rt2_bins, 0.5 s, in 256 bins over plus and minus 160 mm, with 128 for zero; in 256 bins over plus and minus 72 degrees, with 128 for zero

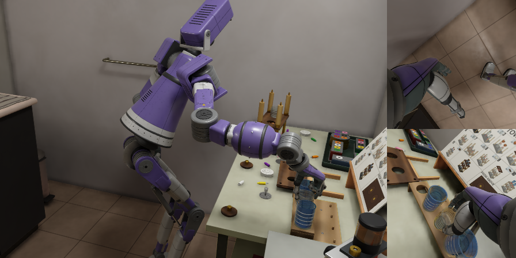R 233 -690 882, 0 0 -100, 99 -13 0, 49, tips 15 13 124, 24 77 125, 6 77 125, -10 41 57. L 17 365 485, -53 -61 -59, -30 -52 80, 96, tips 15 12 123, 21 -106 124, 4 -106 125, -13 -107 122. Base. Camera -553 -1482 1512, 38 85 -37, 92 -39 5

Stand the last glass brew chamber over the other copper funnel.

0 139 152 205 128 127 127 166 128 128 128 128 128 128 128 128 128 128 128 128 128 128 128 128 128 128 0 128 128 128 128 128 128 128 128 128 128 128 128 128 128 128
